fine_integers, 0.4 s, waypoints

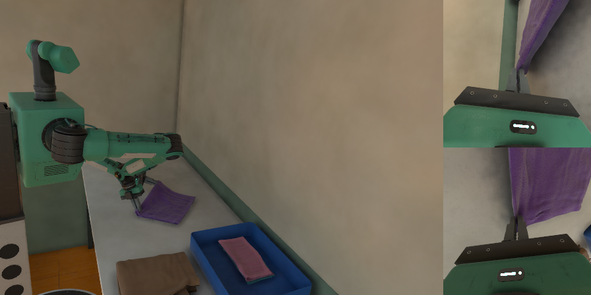R 437 4 29, 26 -27 -93, 65 -66 37, 5. L 609 158 72, 68 -71 -18, -14 12 -98, 4. Base. Camera -173 -1333 889, 61 73 -32, 79 -61 11
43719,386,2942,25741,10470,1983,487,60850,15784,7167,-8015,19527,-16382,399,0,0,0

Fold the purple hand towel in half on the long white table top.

43697,363,2917,25721,10458,1968,0,60922,15516,8029,-7564,18436,-17229,0,5,-9,4
